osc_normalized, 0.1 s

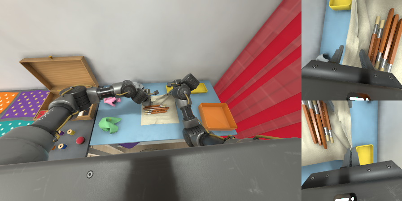R 556 -191 98, 36 29 -89, 91 11 40, 2. L 551 -44 50, 45 -36 -82, -88 1 -48, 49. Base. Head -5 57. Camera 120 -6 688, 54 -5 -84, -9 -100 0

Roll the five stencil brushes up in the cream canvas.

[0.000, 0.000, 0.000, 0.000, 0.000, 0.000, 0.94, 0.002, -0.036, 0.009, 0.021, -0.025, 0.011, -0.02, 0.000, 0.000, 0.000, 0.000, 0.000]
